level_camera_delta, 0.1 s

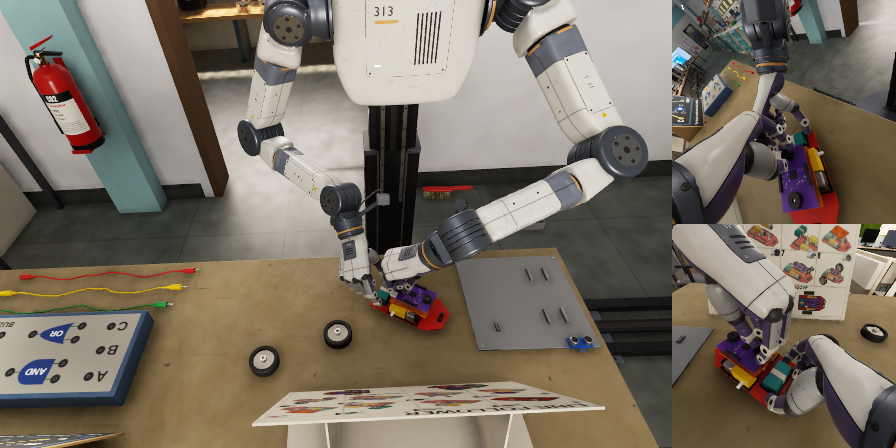R 54 747 551, 51 84 -17, -28 -2 -96, 34, tips 20 14 124, 16 82 125, 6 44 73, -10 40 65, -22 40 58. L 92 703 530, 1 100 0, 94 -1 -35, 0, tips 6 -37 124, 25 -55 125, 7 -45 69, -10 -42 61, -22 -41 55. Base. Camera 771, -5 70 72, 100 7 0

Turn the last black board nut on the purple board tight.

R499510502502500501498t495501500i499496500m500500499r500500500l500500500 L499501499500500500501t495501500i504496500m500500499r500500500l500500500 B500500500
